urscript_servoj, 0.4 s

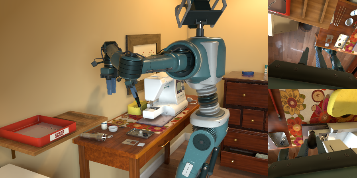R joints 83 24 -97 65 -89 97 -152, 514 -190 949, -27 -17 -95, 25 -96 10, 25. L joints 91 77 -79 123 96 -99 46, 359 328 1095, 1 0 -100, 1 -100 0, 24. Torso joints 471. Base. Camera -365 1397 1382, 48 -85 -21, -87 -49 -2
servoj([1.4432, 0.4136, -1.6876, 1.1350, -1.5533, 1.6941, -2.6534]) # right
rq_move(196) # right
servoj([1.5829, 1.3482, -1.3798, 2.1399, 1.6824, -1.7324, 0.8076]) # left
rq_move(199) # left
set_torso([0.471])
set_base([0.000, 0.000, 0.0000])

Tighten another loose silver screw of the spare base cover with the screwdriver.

servoj([1.4354, 0.4092, -1.6905, 1.1293, -1.5605, 1.6916, -2.8447]) # right
rq_move(254) # right
servoj([1.5828, 1.3466, -1.3800, 2.1390, 1.6821, -1.7327, 0.8083]) # left
rq_move(198) # left
